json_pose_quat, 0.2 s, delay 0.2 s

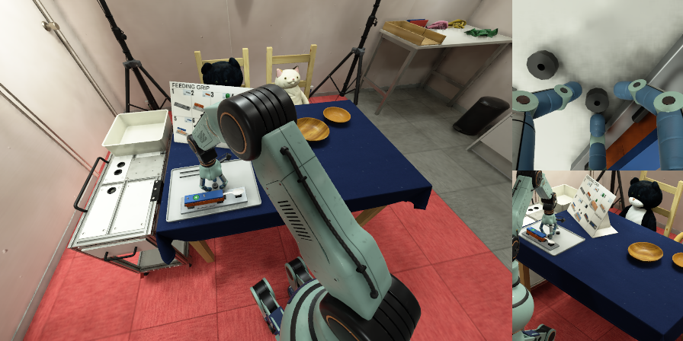R 529 112 24, 0 1 -100, -96 28 0, 39, tips 0 -28 146, 24 14 147, -24 14 146. Camera 47 173 678, 55 -31 -78, -48 -87 0
{"arm": {"position": [0.529, 0.112, 0.024], "rotation": [0.002, -0.599, 0.801, 0.002], "gripper": 0.039, "thumb": [0.000, -0.028, 0.146], "index": [0.024, 0.014, 0.147], "middle": [-0.024, 0.014, 0.146]}}

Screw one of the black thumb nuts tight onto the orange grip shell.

{"arm": {"rotation": [0.002, -0.598, 0.801, 0.001], "gripper": 0.025, "thumb": [0.000, -0.020, 0.146], "index": [0.016, 0.010, 0.147], "middle": [-0.017, 0.010, 0.147]}}
